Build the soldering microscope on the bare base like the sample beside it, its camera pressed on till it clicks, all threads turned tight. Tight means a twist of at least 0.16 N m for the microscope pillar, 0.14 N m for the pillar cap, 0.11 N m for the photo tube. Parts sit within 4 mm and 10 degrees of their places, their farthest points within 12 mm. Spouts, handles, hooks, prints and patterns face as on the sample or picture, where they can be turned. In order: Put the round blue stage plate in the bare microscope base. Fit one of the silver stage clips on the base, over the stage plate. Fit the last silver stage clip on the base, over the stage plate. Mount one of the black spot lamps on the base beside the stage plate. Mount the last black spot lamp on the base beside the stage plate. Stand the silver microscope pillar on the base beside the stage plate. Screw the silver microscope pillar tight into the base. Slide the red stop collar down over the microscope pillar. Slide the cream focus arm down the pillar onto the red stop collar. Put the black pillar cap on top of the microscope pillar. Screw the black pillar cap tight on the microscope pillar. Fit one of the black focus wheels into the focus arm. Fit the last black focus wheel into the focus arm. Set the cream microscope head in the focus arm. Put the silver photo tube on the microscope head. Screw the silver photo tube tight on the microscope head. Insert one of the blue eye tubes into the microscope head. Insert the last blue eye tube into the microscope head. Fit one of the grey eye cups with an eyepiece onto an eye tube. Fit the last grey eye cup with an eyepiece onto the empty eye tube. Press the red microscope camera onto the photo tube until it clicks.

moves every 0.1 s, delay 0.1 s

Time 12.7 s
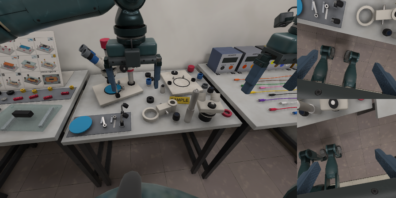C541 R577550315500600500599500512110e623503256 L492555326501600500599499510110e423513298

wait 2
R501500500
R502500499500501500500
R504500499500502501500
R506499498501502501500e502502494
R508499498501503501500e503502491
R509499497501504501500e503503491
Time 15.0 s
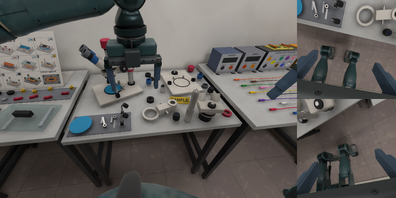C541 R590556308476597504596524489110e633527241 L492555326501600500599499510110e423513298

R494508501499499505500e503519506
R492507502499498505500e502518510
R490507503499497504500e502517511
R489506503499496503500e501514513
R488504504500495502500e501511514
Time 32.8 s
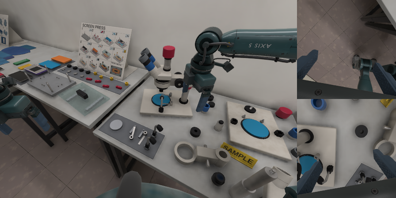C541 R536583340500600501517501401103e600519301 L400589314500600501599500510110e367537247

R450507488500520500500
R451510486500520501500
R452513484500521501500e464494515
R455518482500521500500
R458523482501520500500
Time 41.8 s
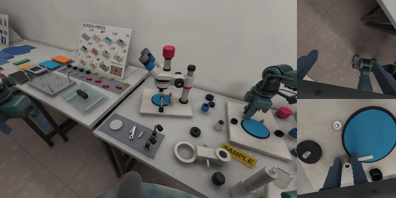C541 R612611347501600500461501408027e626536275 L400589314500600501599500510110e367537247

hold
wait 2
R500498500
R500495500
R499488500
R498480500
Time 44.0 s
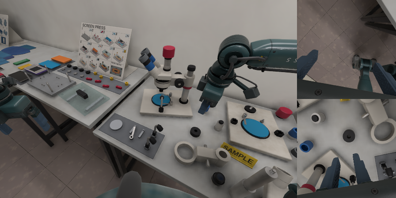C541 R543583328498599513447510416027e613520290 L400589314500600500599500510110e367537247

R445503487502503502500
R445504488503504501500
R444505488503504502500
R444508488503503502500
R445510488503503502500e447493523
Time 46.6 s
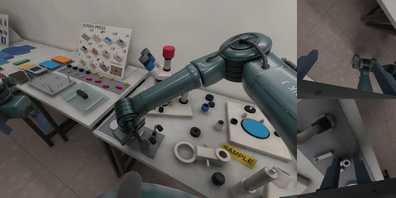C541 R482617320493597522435512425027e553529318 L400589314500600501599500510110e367537247

R500500500500500500473
hold
hold
hold
hold
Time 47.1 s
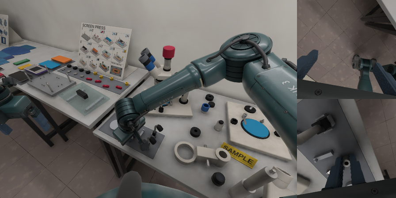C541 R482617320493597522435512425014e553529318 L400589314500600501599500510110e367537247

hold
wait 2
R500497499
R501492498
R502483496500503500500
R504474496499508502500
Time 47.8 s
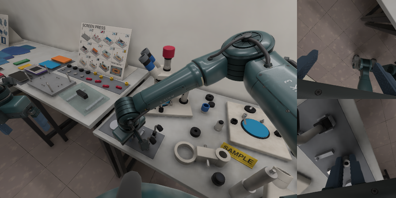C541 R482615320493597522434513426014e553528317 L400589314500600501599500510110e367537247

R513464500497518504500
R524459505496527506500e532476493
R535461511496532506500
R543467516496533506500
R549474519495533506500
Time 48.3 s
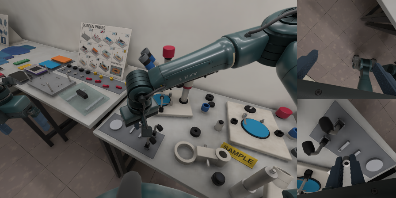C541 R496595324494598520407502463014e572517313 L400589314500600501599500510110e367537247

R551479519495534505500
R552484519496534505500
R553487518496534504500
R555490518496533504500e544500476
R556492517496533504500
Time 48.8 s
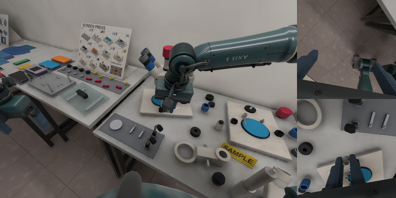C541 R523586334496599515403492524014e597517303 L400589314500600501599500510110e367537247

R556495515497534504500
R557497514497534503500
R557499513496534503500
R557500511496534503500
R557503509497533503500e524508474
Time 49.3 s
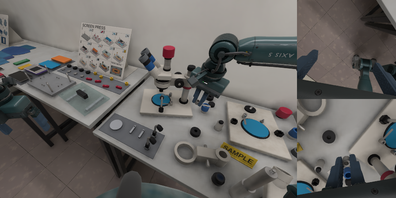C541 R553585341497599511436490576014e614522289 L400589314500600501599500510110e367537247

R557504508497533502500
R557505507497534502500
R558507505497534501500
R558509503497534501500
R557510502497534501500
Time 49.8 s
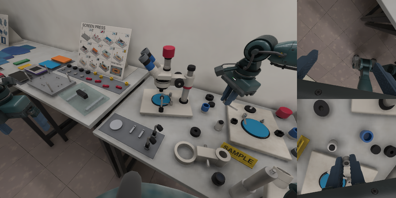C541 R580587344498600507485492599014e623526279 L400589314500600501599500510110e367537247

R557512500497534501500
R557514498497534500500
R556516497498534500500
R554518496498534500500
R552521493498533500500
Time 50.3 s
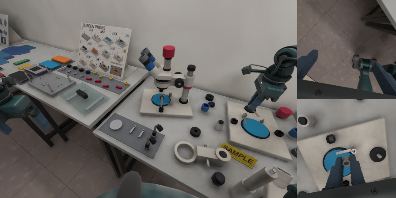C541 R612595344500600503551498586014e629534268 L400589314500600501599500510110e367537247

R547522492498531499500
R534521493498524499500
R519517496499516499500
R508509499500508499500
hold
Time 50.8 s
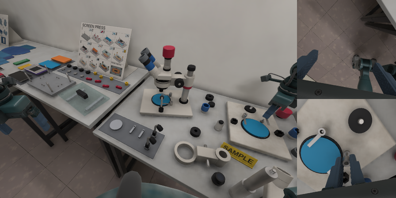C541 R628604341501600500579499561014e630537266 L400589314500600501599500510110e367537247

R500500500
hold
hold
R499505500501497501500
R498510500502494502500
R498511500
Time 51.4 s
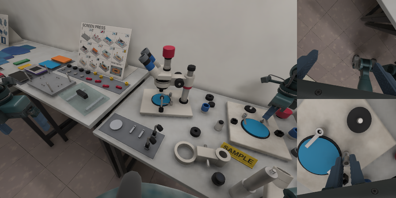C541 R627606341500600502577499564014e630538266 L400589314500600501599500510110e367537247

R499509500
R500509500
R500510500
R500511500
R500511500
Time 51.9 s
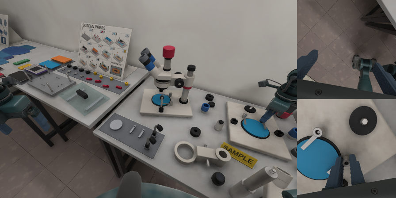C541 R627611341499600502576499565014e630538266 L400589314500600501599500510110e367537247

R500508500
hold
R500505500
R500502500
hold
R499501500
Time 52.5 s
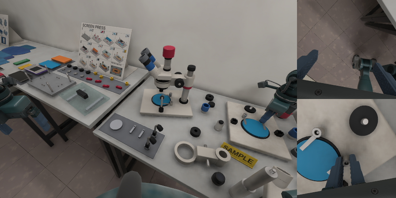C541 R627611341499600502576499565014e630538266 L400589314500600501599500510110e367537247

hold
hold
R499501500500500500513
hold
R500501500
hold
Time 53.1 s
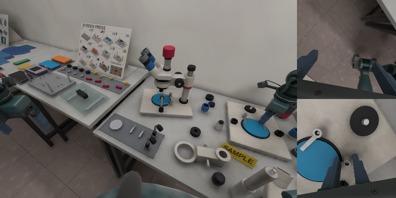C541 R627611341499600502576499565027e630538266 L400589314500600501599500510110e367537247

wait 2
R500498500
R500495500
R500489500500498500500
R500482500500495501500
R494474501500486501500
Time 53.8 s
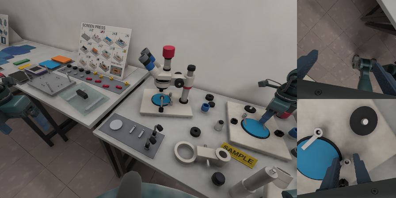C541 R627609341500600502576499566027e630538266 L400589314500600501599500510110e367537247

R486465504500476500500
R476462507501468499500
R466465509501465500500e496489509
R460471509501464500500e494486513
R456476509501463500500
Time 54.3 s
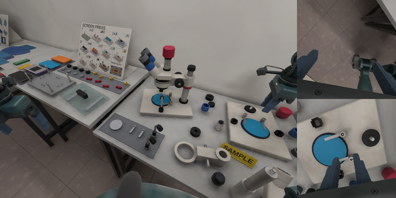C541 R616591344498600503535498594027e629534268 L400589314500600501599500510110e367537247

R453480508501464499500
R451483507501464499500
R451485505501464499500
R450487503501464500500
R449489500501464500500
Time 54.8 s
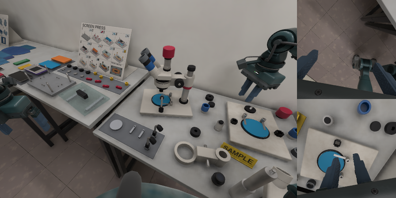C541 R594582347499600503476496597027e625529276 L400589314500600500599500510110e367537247

R449491499501464500500e486487518
R449492497501464500500
R449493496501464499500
R449495494502464499500
R449497492502464500500
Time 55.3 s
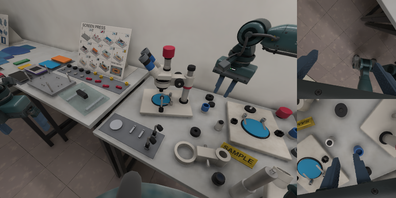C541 R564577345498600503418496557027e615522288 L400589314500600501599500510110e367537247

R449498490501464500500
R450499488501464499500e477490520
R450501486502464499500
R451502485502464499500
R451505484501464499500
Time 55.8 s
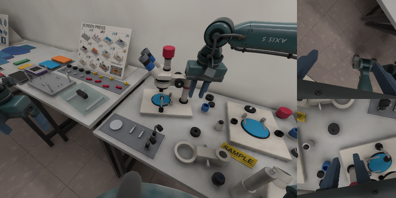C541 R541577340497600504400497501027e606519296 L400589314500600501599500510110e367537247

R452507482501464499500
R453511480502464499500
R455514479502464499500e469499517
R460521480501465499500
R466528483501466499500
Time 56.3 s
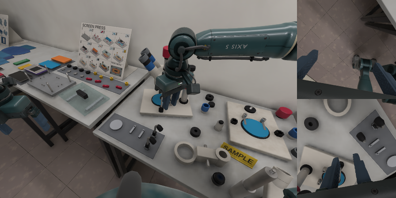C541 R514582329497600505424501435027e587519309 L400589314500600500599500510110e367537247

R476530487501471499500
R487524493501479500500
R495515498501488500500
R499507500
R500502500
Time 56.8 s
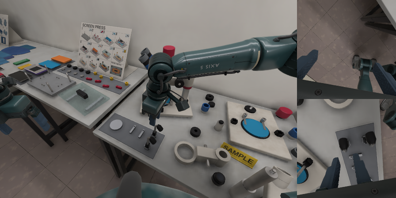C541 R505593324496600505454503411027e581524312 L400589314500600501599500510110e367537247

hold
hold
R500506500500500501507
R500514501499501501500
R501524501498501501500
R500530502498501501500
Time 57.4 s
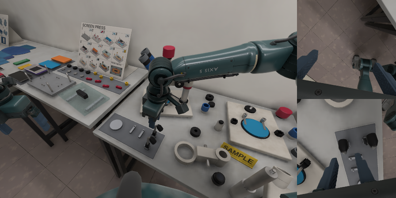C541 R505598324495600504454501411034e581527313 L400589314500600501599500510110e367537247

R499533501
R499530501e496511503
R499522501e497507502
R499515501
R499508500
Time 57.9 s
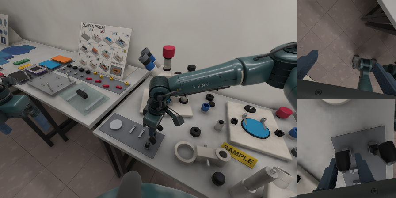C541 R505611325494600503454500411034e580533314 L400589314500600501599500510110e367537247

hold
hold
R500500500500500500466
hold
hold
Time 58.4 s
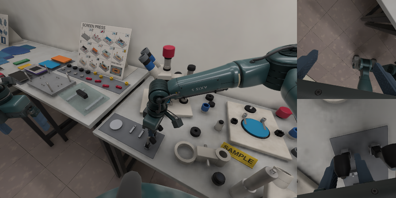C541 R504613325494600503454500411022e579534315 L400589314500600501599500510110e367537247

hold
hold
hold
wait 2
R500496500
R501491500
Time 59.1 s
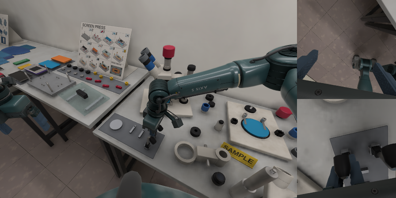C541 R504613325494600503454500411013e579534315 L400589314500600500599500510110e367537247

R502482499
R505475499
R516471502
R530472505499499499500
R543477507
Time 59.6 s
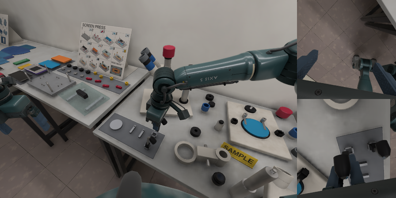C541 R509602325494600503454500411013e584529313 L400589314500600501599500510110e367537247

R550483508499498499500
R553489508e542497474
R554492509499498499500e540499472
R554494509e537503471
R555496509499499498500e533505471
